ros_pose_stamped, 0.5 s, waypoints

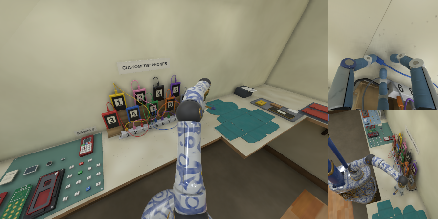R 469 -360 18, 0 5 -100, -1 100 5, 34, tips 0 -25 146, 22 13 146, -22 12 147. Base. Head -26 35. Camera 19 112 517, 74 -36 -57, -44 -90 0
pose: {position: {x: 0.4687, y: -0.3600, z: 0.0183}, orientation: {x: 0.007, y: -1.000, z: -0.024, w: 0.002}}
gripper: {position: 0.0343}
thumb: {thumb_x: 0.0000, thumb_y: -0.0250, thumb_z: 0.1464}
index: {index_x: 0.0219, index_y: 0.0127, index_z: 0.1464}
middle: {middle_x: -0.0218, middle_y: 0.0125, middle_z: 0.1466}
base: {forward: 0.0000, left: 0.0000, turn_left: 0.000}
head: {pan: -0.456, tilt: 0.607}

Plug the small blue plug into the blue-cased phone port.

pose: {position: {x: 0.4691, y: -0.3590, z: 0.0161}, orientation: {x: 0.005, y: -1.000, z: -0.027, w: 0.002}}
gripper: {position: 0.0234}
thumb: {thumb_x: 0.0000, thumb_y: -0.0250, thumb_z: 0.1472}
index: {index_x: 0.0145, index_y: 0.0080, index_z: 0.1464}
middle: {middle_x: -0.0145, middle_y: 0.0077, middle_z: 0.1466}
base: {forward: 0.0006, left: -0.0008, turn_left: 0.000}
